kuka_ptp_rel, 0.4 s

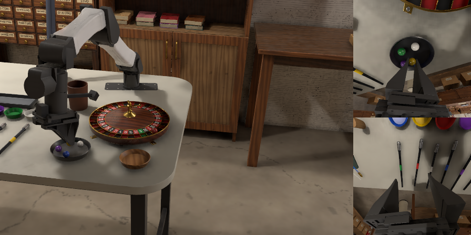R joints 1 26 71 84 92 -2, 399 -299 127, -2 -3 -100, -6 100 -3, 75. L joints 22 51 50 68 91 -27, 521 141 36, 19 -6 -98, 74 66 10, 17. Camera 1506 332 621, -88 9 -46, 8 100 4

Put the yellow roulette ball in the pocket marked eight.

L: PTP_REL {A1 -0.16, A2 -13.22, A3 15.07, A4 1.05, A5 -0.13, A6 4.63}
L: GRIP(14.5)
